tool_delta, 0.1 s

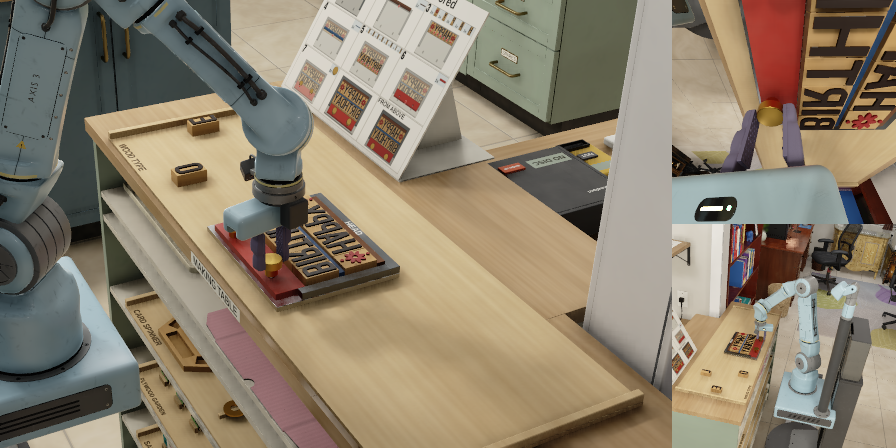R -56 804 1287, 1 100 -1, 76 0 65, 28. Camera 860, 1 51 86, 100 -3 0

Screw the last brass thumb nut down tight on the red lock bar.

R493498500501500553472
